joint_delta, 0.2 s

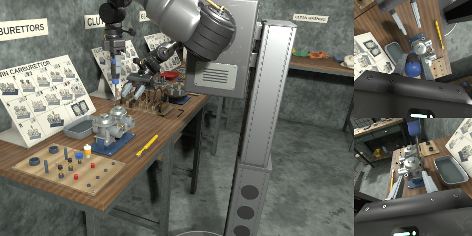R joints 62 59 -98 120 -12 8 -126, 417 -129 1008, 13 90 -42, 99 -15 0, 48. L joints 116 -9 -110 93 -62 26 58, 451 -63 1133, -3 -3 -100, -70 71 0, 33. Torso joints 852. Base. Camera -19 987 1428, 18 -90 -40, -97 -23 6

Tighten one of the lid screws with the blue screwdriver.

R501499500498499502501500 L527483447501558531208467 B500500500
